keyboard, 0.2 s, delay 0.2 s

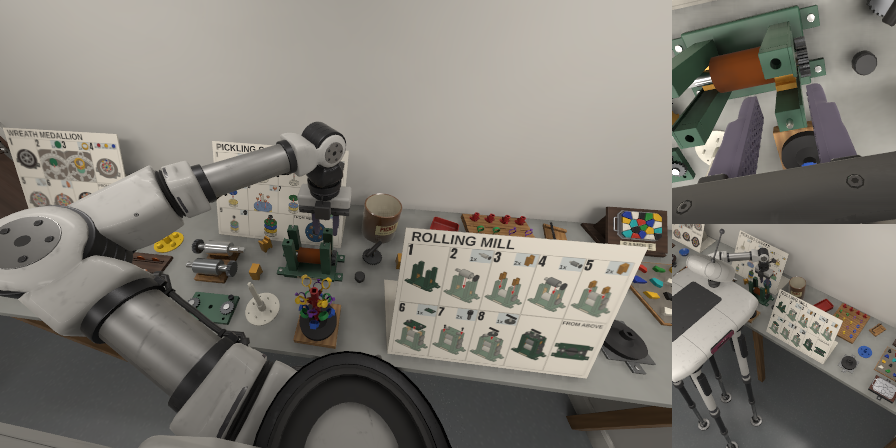R -24 412 384, -1 100 1, 99 1 -11, 34. Base. Head 9 46. Camera 1458, 0 72 70, 100 0 0

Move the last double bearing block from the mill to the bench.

> f29
